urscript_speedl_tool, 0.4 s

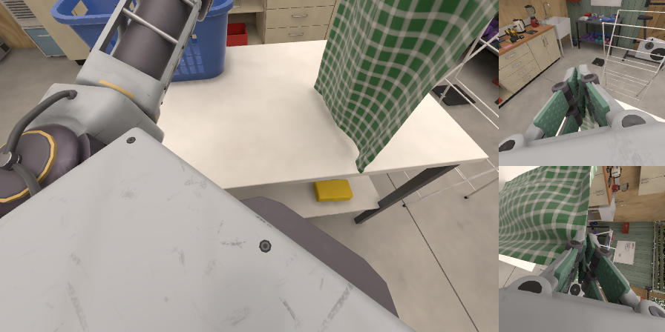R 323 -114 344, 40 47 78, 56 -80 19, 2. L 277 -124 708, 71 37 60, 69 -20 -70, 2. Camera 532, 0 85 53, 100 0 0

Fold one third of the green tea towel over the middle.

speedl(in_tool([0.000, 0.000, 0.000, 0.00, 0.00, 0.00]), a=5) # right
rq_move(255) # right
speedl(in_tool([0.000, 0.000, 0.000, 0.00, 0.00, 0.00]), a=5) # left
rq_move(254) # left
